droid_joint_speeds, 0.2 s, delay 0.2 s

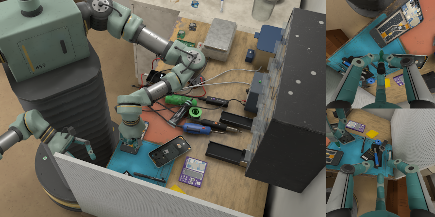R joints 78 31 -126 142 15 -94 -131, 411 -30 141, 71 50 -50, 49 -86 -15, 36, tips 0 -26 146, 23 13 147, -22 12 146. L joints 69 40 -84 124 110 -113 67, 390 158 103, 0 0 -100, -61 79 0, 6, tips 0 14 146, 10 -5 147, -8 -3 146. Torso joints 377. Base. Camera 1015 -79 1259, -50 29 -82, 48 87 1

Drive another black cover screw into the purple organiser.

[0.00, 0.00, 0.00, -0.01, -0.01, 0.00, 0.00, 0.75, 0.000, 0.000, 0.000, 0.000, 0.000, 0.000, 0.000, 0.000, 0.000, -0.27, -0.03, 0.33, 0.01, 0.12, -0.35, -2.02, 0.76, 0.000, 0.000, 0.000, 0.000, 0.000, 0.000, 0.000, 0.000, 0.000, 0.003, 0.000, 0.000, 0.00]
